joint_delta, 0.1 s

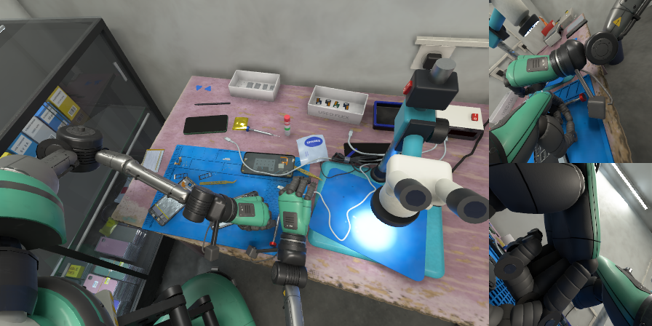R joints 54 13 -90 70 -105 -37 139, 544 176 77, 72 58 -38, 7 49 87, 0, tips 13 40 123, 21 48 125, 4 50 125, -12 51 122, -28 53 109. L joints 22 59 -52 126 18 -54 44, 407 147 0, 6 1 -100, -92 39 -5, 0, tips 18 -40 106, 19 -53 108, 7 -44 67, -10 -42 60, -22 -41 54. Torso joints 245. Camera 362 -77 694, 13 52 -84, 88 -45 -15

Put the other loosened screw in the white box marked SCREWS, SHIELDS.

R500500500500500500500501t502503500i501503500m500500500r500500500l500501500 L515514491495540531449500t500498499i500502499m500500500r500500500l500500500
